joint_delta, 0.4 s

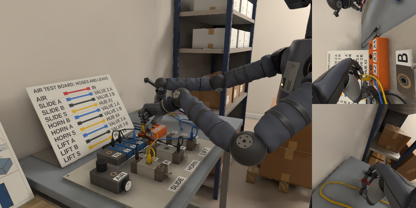R joints 62 23 -47 43 7 -90 122, 713 -429 860, 35 -11 -93, -27 -96 2, 0, tips 17 38 106, 18 59 108, 7 45 63, -10 43 56, -22 42 51. L joints 48 20 -51 92 18 -59 -18, 675 66 910, 61 30 -73, -51 86 -7, 11, tips 17 -28 106, 17 -66 108, 6 -43 76, -10 -40 66, -22 -39 60. Torso joints 676. Base. Camera 449 938 1251, 18 -95 -25, -98 -19 0

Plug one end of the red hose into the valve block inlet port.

R477594481704541474387500t503519487i504481487m500500501r500500500l501499501 L537486538484656414495499t500500500i500501500m501500501r500500500l500500500 B500500500
